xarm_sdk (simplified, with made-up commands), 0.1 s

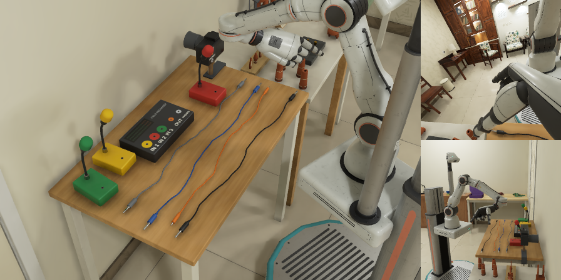R 502 -116 258, 16 -78 -60, -97 -24 5, 97, tips 21 -16 175, 22 143 178, 9 62 108, -14 57 96, -31 54 89. Base. Camera -531 1082 1266, 58 -45 -69, -61 -79 0
arm.set_servo_cartesian([501.9, -116.0, 257.9, 174.8, -53.0, -72.0])
arm.set_gripper_position(605)
arm.move_thumb(21.4, -15.7, 175.2)
arm.move_index(21.7, 143.2, 177.9)
arm.move_middle(8.6, 61.8, 107.8)
arm.move_ring(-14.1, 56.9, 95.8)
arm.move_little(-30.8, 54.4, 88.6)
base.move(0.0, 0.0, 0.0)

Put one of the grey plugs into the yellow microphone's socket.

arm.set_servo_cartesian([503.1, -109.3, 258.0, 173.7, -52.5, -69.1])
arm.set_gripper_position(546)
arm.move_thumb(21.4, -7.2, 176.2)
arm.move_index(21.7, 136.3, 177.9)
arm.move_middle(8.5, 61.6, 105.7)
arm.move_ring(-14.0, 57.1, 94.0)
arm.move_little(-29.8, 55.1, 84.9)
